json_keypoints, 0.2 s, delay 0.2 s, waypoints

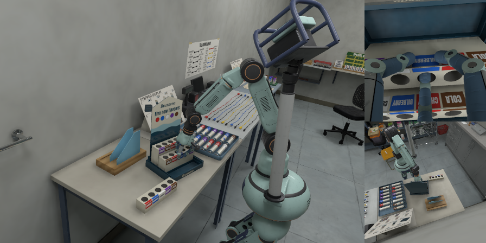R 415 146 96, 20 -2 -98, 74 66 13, 28, tips 0 -26 147, 23 11 147, -13 7 149. Base. Camera -112 1261 853, 40 -82 -41, -87 -48 11
{"arm": {"points": [391.2, 149.0, 213.3, 397.2, 130.5, 92.5, 432.6, 162.1, 98.9], "thumb": [0.0, -25.6, 146.9], "index": [23.3, 10.7, 147.3], "middle": [-12.7, 7.0, 148.8]}, "base": [0.0, 0.0, 0.000]}

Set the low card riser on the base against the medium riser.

{"arm": {"points": [391.8, 149.7, 233.4, 398.1, 131.2, 112.8, 431.6, 161.4, 118.5], "thumb": [0.0, -21.6, 146.9], "index": [22.6, 10.0, 147.3], "middle": [-13.5, 7.0, 149.5]}, "base": [-0.2, 0.7, 0.000]}
